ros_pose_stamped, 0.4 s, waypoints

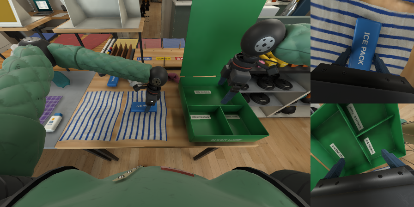R 459 -299 183, 0 0 -100, -97 25 0, 110. L 492 47 25, -7 29 -95, 100 -1 -7, 67. Base. Head 0 52. Camera 136 -3 511, 61 0 -79, 0 -100 0
right_pose: {position: {x: 0.4592, y: -0.2995, z: 0.1826}, orientation: {x: -0.610, y: 0.792, z: 0.000, w: 0.000}}
right_gripper: {position: 0.1100}
left_pose: {position: {x: 0.4916, y: 0.0471, z: 0.0252}, orientation: {x: -0.705, y: -0.693, z: -0.080, w: 0.130}}
left_gripper: {position: 0.0665}
base: {forward: 0.0000, left: 0.0000, turn_left: 0.000}
head: {pan: 0.002, tilt: 0.906}

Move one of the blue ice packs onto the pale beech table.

right_pose: {position: {x: 0.4592, y: -0.2997, z: 0.1825}, orientation: {x: -0.610, y: 0.792, z: 0.000, w: 0.000}}
left_pose: {position: {x: 0.4916, y: 0.0467, z: 0.0258}, orientation: {x: -0.705, y: -0.693, z: -0.080, w: 0.130}}
left_gripper: {position: 0.0855}
base: {forward: 0.0002, left: 0.0000, turn_left: 0.000}
head: {pan: 0.000, tilt: 0.905}
